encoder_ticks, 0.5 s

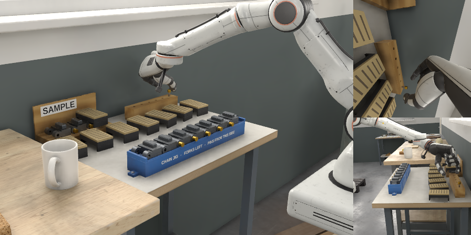R joints -10 36 81 -90 47 27, 847 -48 114, 16 -76 -63, 99 16 6, 32, tips 21 29 176, 22 104 178, 9 62 106, -14 57 94, -30 56 85. Torso joints 430. Base. Camera -282 1168 538, 62 -71 -32, -75 -66 2
1931,2461,2968,1019,2580,2354,32,21,29,176,22,104,178,9,62,106,-14,57,94,-30,56,85,430,0,0,2048

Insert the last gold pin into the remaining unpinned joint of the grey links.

1980,2508,2924,1010,2496,2299,32,21,29,176,22,104,178,9,62,105,-14,57,94,-31,56,84,430,0,0,2048
